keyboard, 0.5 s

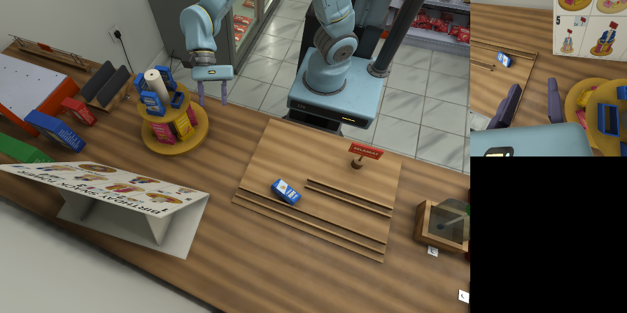R -119 541 463, -1 60 -80, -100 -4 -2, 45. Base. Camera 1604, -6 87 48, 100 7 0

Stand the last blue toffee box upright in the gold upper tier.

> d48 f28 s56 i17 q7 j7
